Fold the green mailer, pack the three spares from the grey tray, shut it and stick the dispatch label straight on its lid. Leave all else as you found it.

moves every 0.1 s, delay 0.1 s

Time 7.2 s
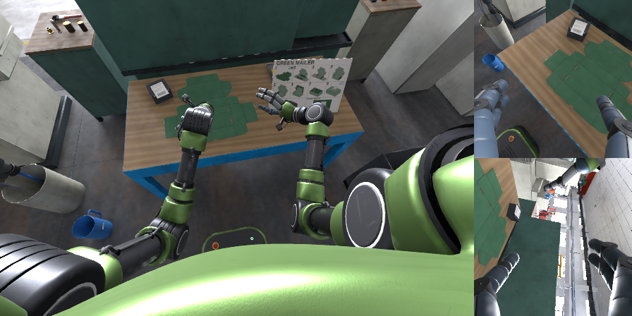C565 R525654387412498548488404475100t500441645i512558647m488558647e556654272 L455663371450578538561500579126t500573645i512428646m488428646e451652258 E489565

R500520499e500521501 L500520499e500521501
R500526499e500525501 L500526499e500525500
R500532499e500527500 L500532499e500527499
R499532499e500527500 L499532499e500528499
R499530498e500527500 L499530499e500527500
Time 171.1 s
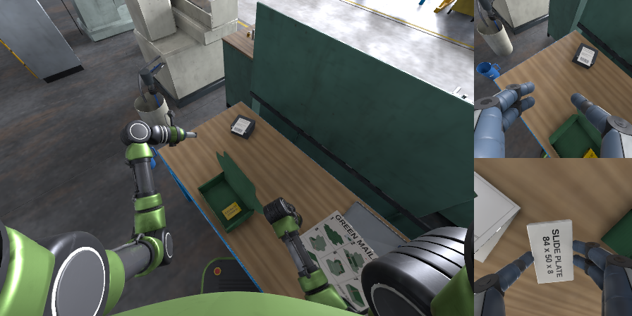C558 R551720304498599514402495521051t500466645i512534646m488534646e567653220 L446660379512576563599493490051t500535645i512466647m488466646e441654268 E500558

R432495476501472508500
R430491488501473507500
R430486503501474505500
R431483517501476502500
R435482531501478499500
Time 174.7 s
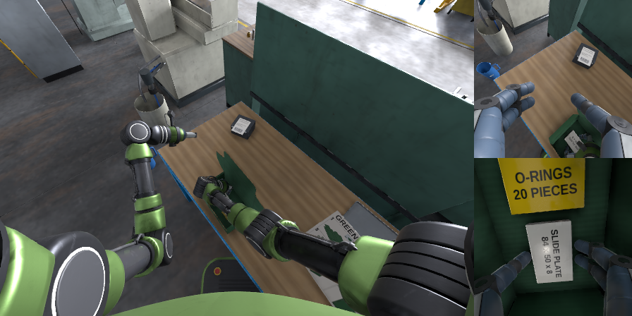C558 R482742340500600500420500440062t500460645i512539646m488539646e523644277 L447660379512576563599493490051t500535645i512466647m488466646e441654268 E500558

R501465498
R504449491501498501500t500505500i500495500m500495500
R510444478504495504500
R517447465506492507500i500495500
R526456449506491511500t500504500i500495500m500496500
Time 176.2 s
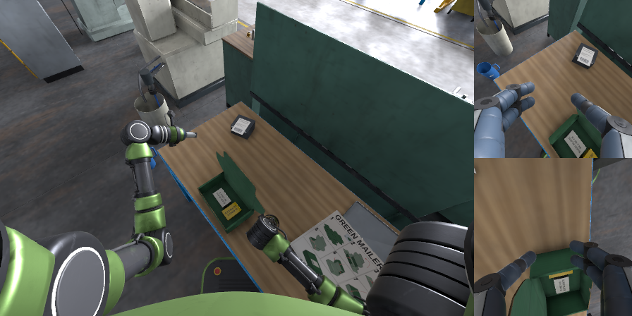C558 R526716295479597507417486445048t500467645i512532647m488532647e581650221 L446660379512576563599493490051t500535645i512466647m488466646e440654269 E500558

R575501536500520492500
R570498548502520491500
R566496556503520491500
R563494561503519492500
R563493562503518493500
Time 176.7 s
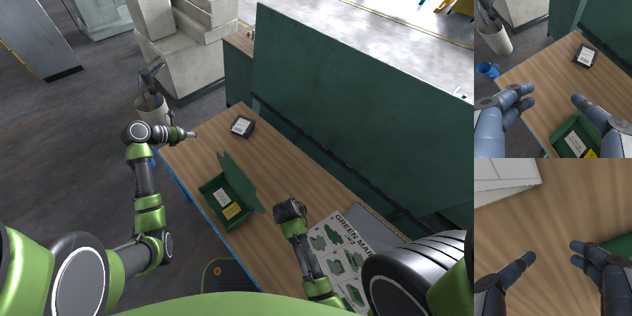C558 R556716312491599511405494470048t500467645i512532647m488532647e565651215 L447660379512576563599493490051t500535645i512466647m488466646e441654269 E500558

R565492561501516493500
R568491557499515494500
R573491549497515495500
R578491538496515497500
R583491522497516498500
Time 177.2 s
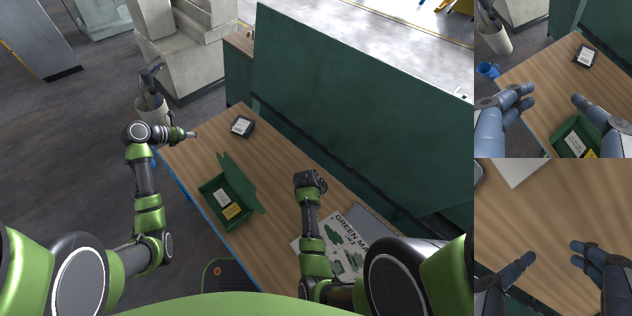C558 R580714333499599512400501491048t500467645i512532647m488532647e556657239 L446660379512576563599493490051t500535645i512466647m488466646e441654268 E500558

R585492505498516498500
R585493487499518497500
R582493471500520497500
R577493459499521497500
R573493451498522498500
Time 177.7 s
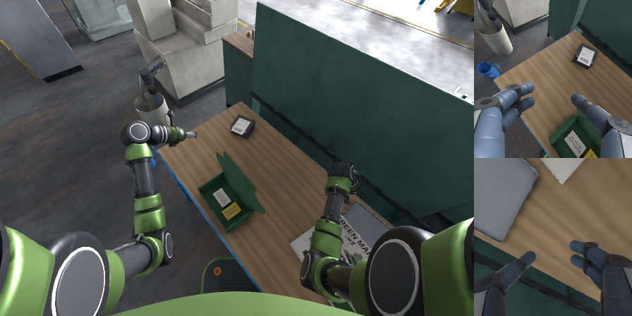C558 R617711333504600508402502518048t500467645i512532647m488532647e560656253 L446660379512576563599493490051t500535645i512466647m488466646e440654268 E500558

R569494445496522499500
R566495441495521501500
R563496438494520502500
R561497436494519504500
R560499434493519505500
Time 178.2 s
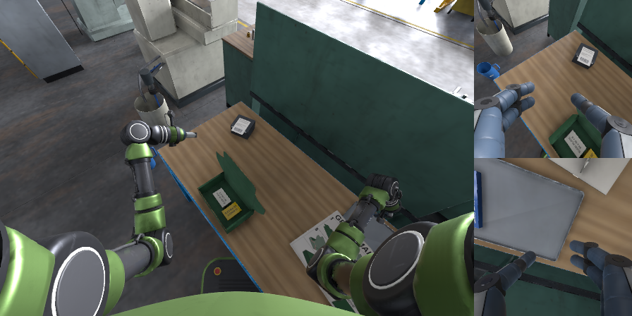C558 R645709310504600502411503546048t500467645i512532647m488532647e566656255 L446660379512576563599493490051t500535645i512466647m488466646e440654268 E500558

R558501433493518506500
R557506432493517507500
R555512432493516507500
R551523434493515507500
R544531439493513507500
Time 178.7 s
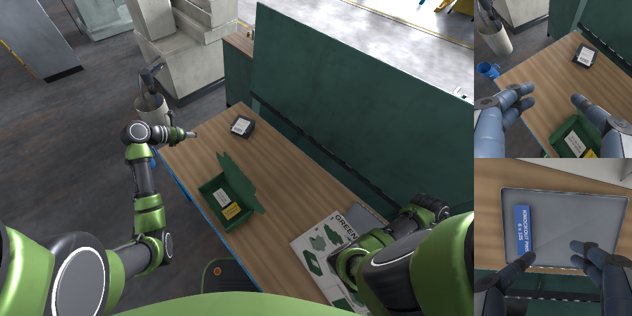C558 R668712283493600493425499567048t500467645i512532647m488532647e580653258 L446660379512576563599493490051t500535645i512466647m488466646e440654268 E500558

R530525457
R516514476496504502500
R505504491498501500500
hold
hold
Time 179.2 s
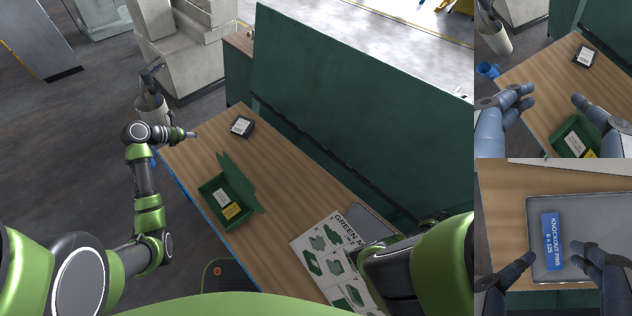C558 R677720270487598488432499573048t500467645i512532647m488532647e593648259 L446660379512576563599493490051t500535645i512466647m488466646e440654268 E500558

hold
R501518499501500499500t500498500i500503500m500502500
R502537498502500498500
R501547497502499498500t500498500
R500545498502499498500i500501500
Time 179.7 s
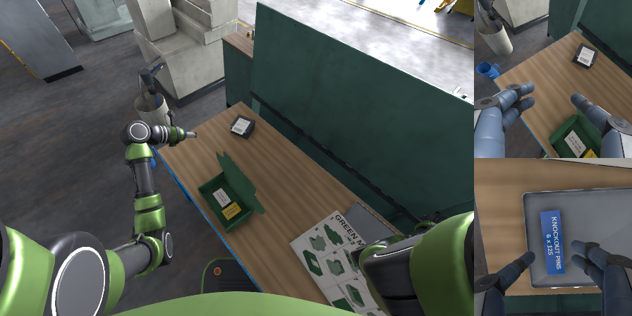C558 R678727269488599489432500573051t500465645i512534646m488534647e595647259 L446660379512576563599493490051t500535645i512466647m488466646e440654268 E500558

R500537499
R499529499t500504500i500496500m500496500
R499518499t500512500i500488500m500488500
Rm500488500
Rt500508500i500493500m500493500
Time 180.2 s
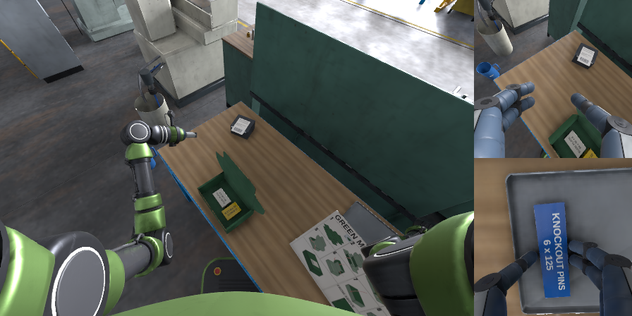C558 R678741269489599490431500573040t500471645i512528647m488528647e601644261 L446660379512576563599493490051t500535645i512466647m488466646e440654268 E500558

Rt500502499i500499499m500498499
Rt500508497i500495498m500494498
Rt500514495i500490497m500490497
hold
R499497499t500514496i500488497m500488497
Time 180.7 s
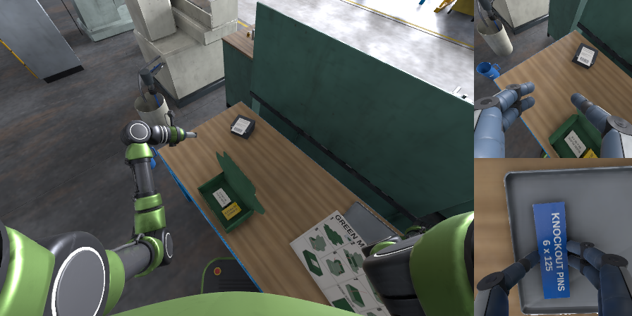C558 R679741269489599491431499573035t500474645i512527646m488526646e601644261 L446660379512576563599493490051t500535645i512466647m488466646e440654268 E500558

R499485499
R498469501
R494452510502499502500
R486444521505497505500
R475443535508494504500
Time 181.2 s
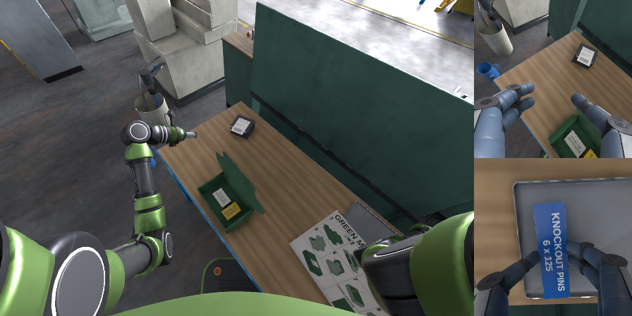C558 R677731271489599491431498572035t500474645i512526646m488526646e596647260 L446660379512576563599493490051t500535645i512466647m488466646e440654268 E500558

R465449547510491502500
R455460557509488498500
R449470561508486495500
R444480564507485493500
R442486564506484492500
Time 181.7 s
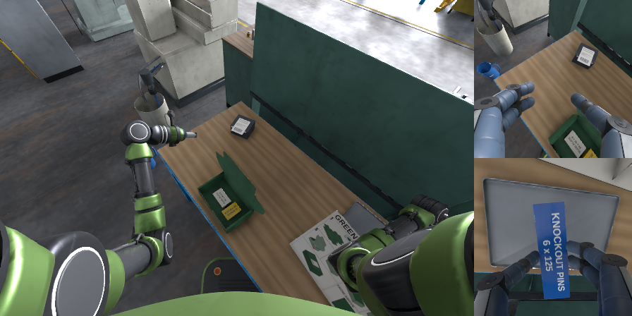C558 R662714292491600501421492561035t500474645i512526646m488526646e581653259 L446660379512577563599493490051t500535645i512466647m488466646e440654268 E500558

R440491563505483491500
R439495562505482492500
R437497560504482493500
R435499559503481495500
R432500555502481496500
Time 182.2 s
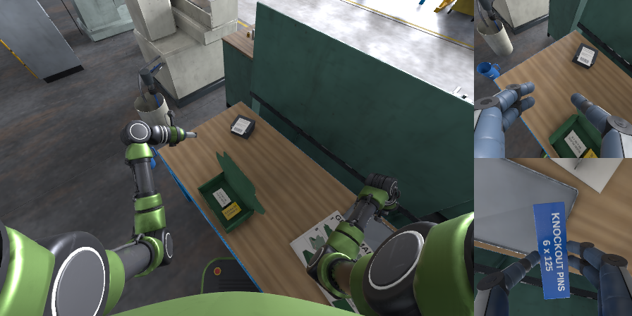C558 R641711316501600506409498542035t500474645i512526646m488526646e566656256 L446660379512576563599493490051t500535645i512466647m488466646e440654268 E500558

R429502550500481498500
R424503541499481500500
R421503532498482501500
R418503516498483502500
R416504500499484503500
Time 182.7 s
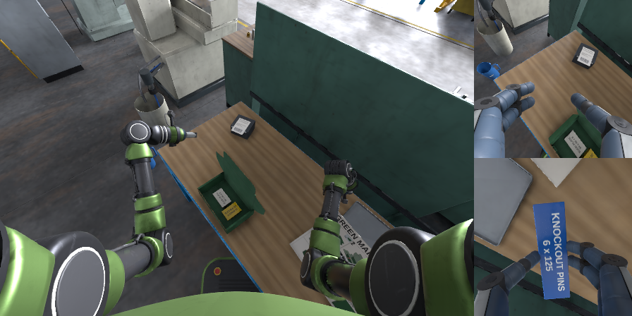C558 R608712336503600505401502514035t500474645i512526646m488526646e560656254 L446660379512577563599493490051t500535645i512466647m488466646e440654268 E500558

R417505483500486504500
R419506471500487504500
R424507460498488505500
R429508453496489505500
R434510446494489505500
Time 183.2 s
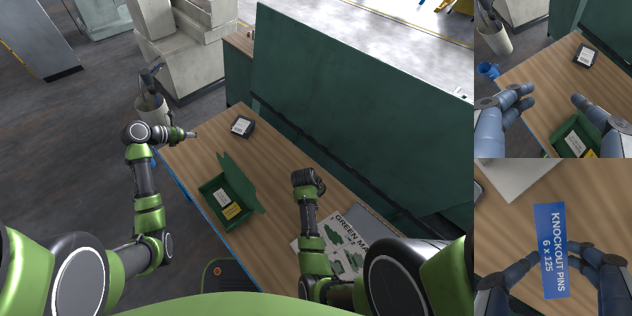C558 R575714328498600503400498494035t500474645i512526646m488526646e556657240 L447660379512576563599493490051t500535645i512466647m488466646e441654268 E500558

R439511441493487505500
R444513435491484504500
R447512432491481504500
R445510434493477504500
R441505441495474505500
